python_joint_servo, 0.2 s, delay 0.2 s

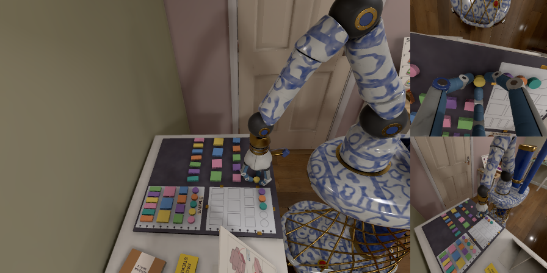R joints -2 24 6 129 -5 28 -58, 408 45 23, 0 0 -100, 34 94 0, 25, tips 0 -19 146, 18 10 147, -18 10 147. Torso joints 519. Base. Camera 473 565 715, 14 -72 -68, -99 -9 -11
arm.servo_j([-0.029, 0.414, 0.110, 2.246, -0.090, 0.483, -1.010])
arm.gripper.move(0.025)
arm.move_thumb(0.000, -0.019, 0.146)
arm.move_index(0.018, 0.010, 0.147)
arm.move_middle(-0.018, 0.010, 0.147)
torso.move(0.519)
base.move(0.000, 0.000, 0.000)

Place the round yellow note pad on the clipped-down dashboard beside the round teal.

arm.servo_j([-0.032, 0.419, 0.107, 2.246, -0.094, 0.478, -1.007])
arm.gripper.move(0.006)
arm.move_thumb(0.000, -0.017, 0.146)
arm.move_index(0.014, 0.008, 0.146)
arm.move_middle(-0.014, 0.008, 0.146)
